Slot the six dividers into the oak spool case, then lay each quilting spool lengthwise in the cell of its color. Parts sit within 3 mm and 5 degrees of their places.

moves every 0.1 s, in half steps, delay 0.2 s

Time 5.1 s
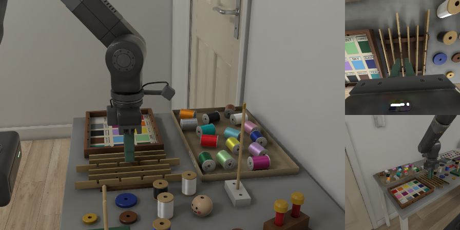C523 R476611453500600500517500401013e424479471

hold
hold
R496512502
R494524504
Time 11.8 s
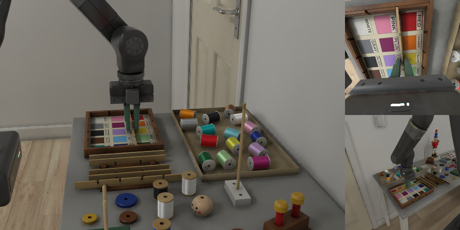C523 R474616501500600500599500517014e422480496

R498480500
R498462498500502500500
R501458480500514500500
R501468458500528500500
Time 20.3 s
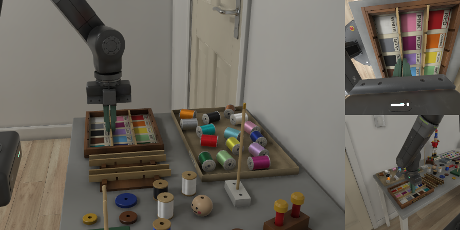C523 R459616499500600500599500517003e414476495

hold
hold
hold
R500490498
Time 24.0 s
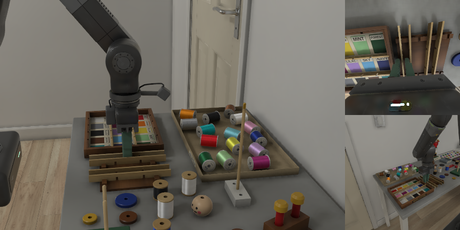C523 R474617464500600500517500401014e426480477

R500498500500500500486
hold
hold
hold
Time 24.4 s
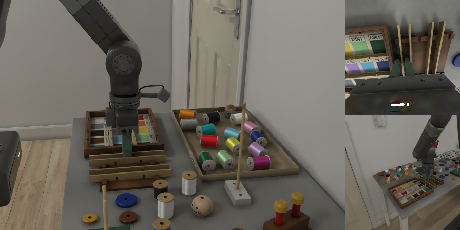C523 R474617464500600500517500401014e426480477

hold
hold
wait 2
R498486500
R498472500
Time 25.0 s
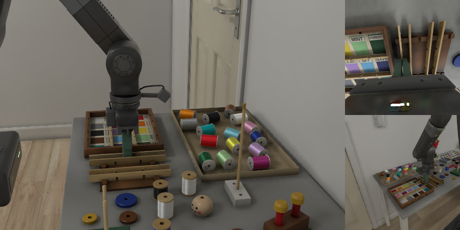C523 R474617464500600500517500401003e426480477

R498460500
R498456504
R493458524
R489464548
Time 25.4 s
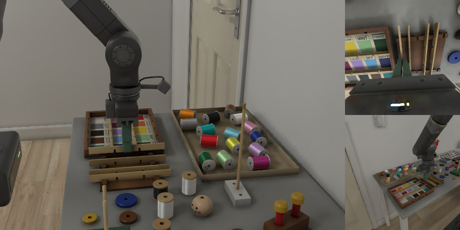C523 R474610465500600500517500401003e420477477

R484474576
R481482595
R479490603
R479496605
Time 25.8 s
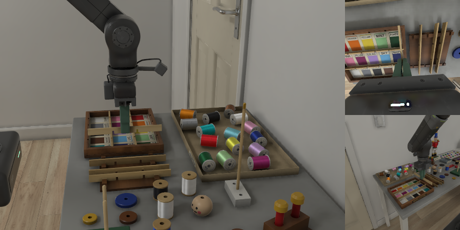C523 R471604479500600499517499401003e412474483

R479500605
R479504605
R479512601
R481520594
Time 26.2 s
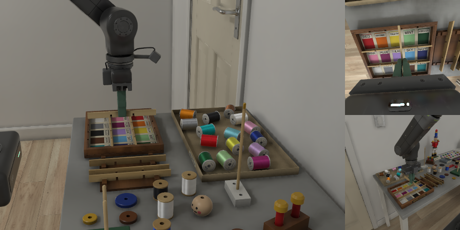C523 R467604502500600499517499401003e409474491

R486524570
R491526542
R495522518
R498516504
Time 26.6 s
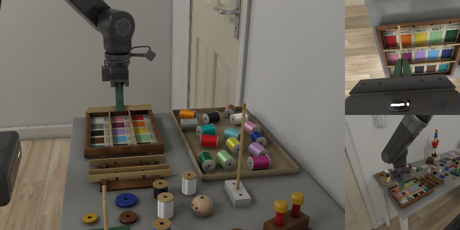C523 R464608517500600499517500401003e410476500

R500510500
R500504498
hold
hold
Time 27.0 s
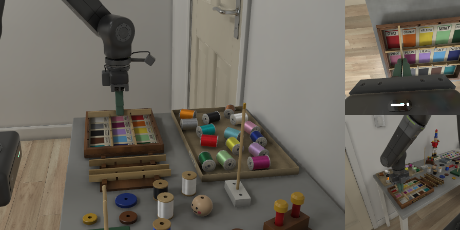C523 R464611518500600500517500401003e412477501

hold
hold
hold
R498500498
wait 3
R500502498
R500506498
R500508500
R498506502
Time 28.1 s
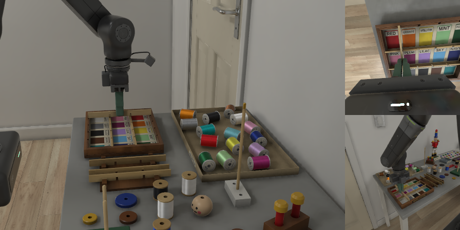C523 R464612518500600500517500401003e413478501

R498506500500500500500
hold
R498500498
R498500496
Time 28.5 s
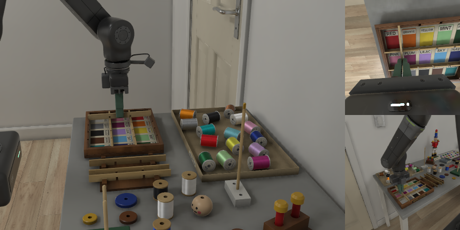C523 R463613518500600500517500401003e413478502

R498502496
R500504498
R500508498
R500510500
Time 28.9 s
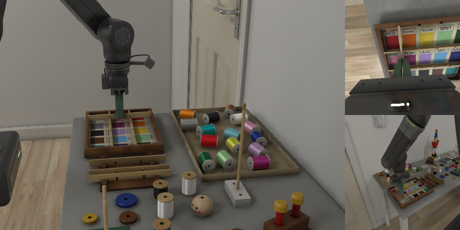C523 R463613518500600500517500401003e414478502

R500512500
R498510500
R498506498500500500511
hold
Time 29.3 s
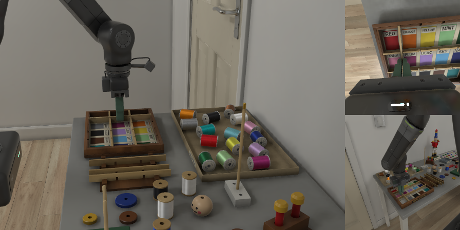C523 R464615518500600500517500401003e415479503

hold
hold
hold
hold
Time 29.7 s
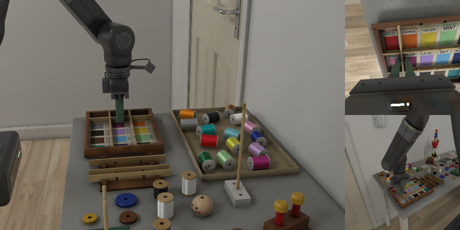C523 R463616517500600500517500401014e416480504

R498492500
R498482500
R500474500
R500470496
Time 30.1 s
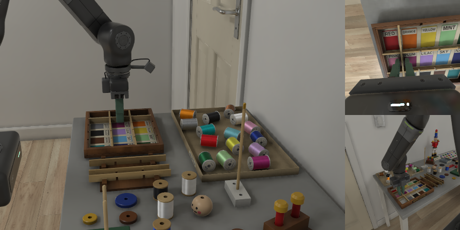C523 R463615518500600500517500401014e415479503

R503468478
R507468458
R512474432
R514482414
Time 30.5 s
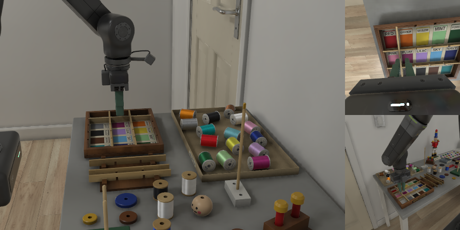C523 R465607512500600500517500401014e411476498

R517488404
R517492402
R517494402
R517498402
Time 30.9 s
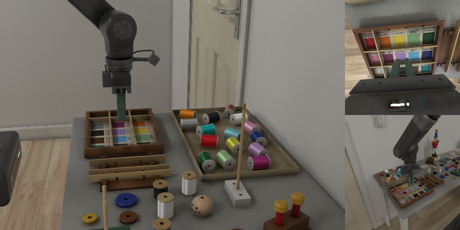C523 R468605494500600500517500401014e411474488

R517502402
R517504402
R517508408
R514512416
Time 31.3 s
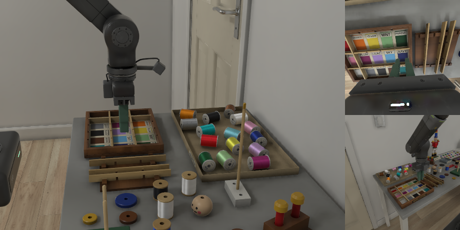C523 R472605473500600501517501401014e414475480

R510516438
R507518460
R503514482
R500510494
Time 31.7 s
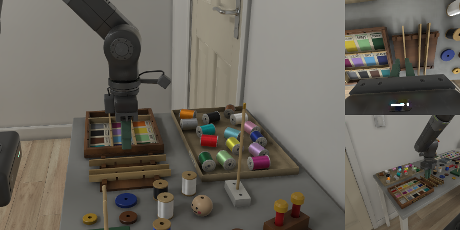C523 R474609459500600500517500401014e420477474

R498506500
R500504502
R500502502
hold
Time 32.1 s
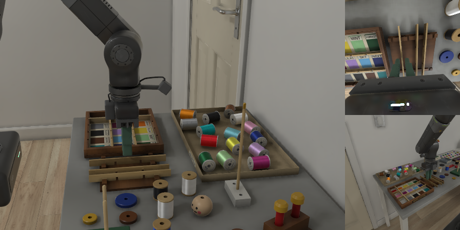C523 R474611458500600500517500401014e422478474

hold
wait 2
R498514500
R498528500
R500530500
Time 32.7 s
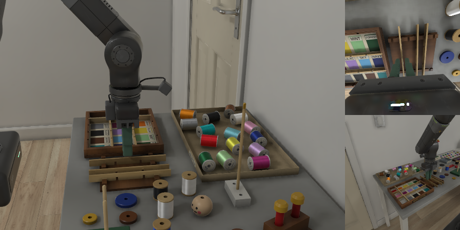C523 R475612459500600500517500401014e423478474

R500522502
R498512502
hold
hold
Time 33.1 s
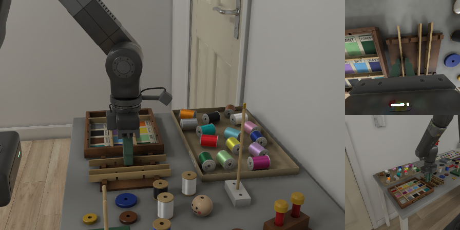C523 R475617459500600500517500401014e427481474

R498498500500500500486
hold
hold
hold
hold
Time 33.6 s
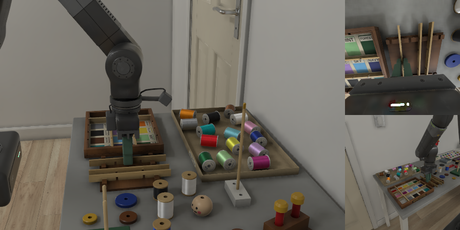C523 R475617459500600500517500401003e427481474

hold
R498486500
R498472500
R498460500
R498456504
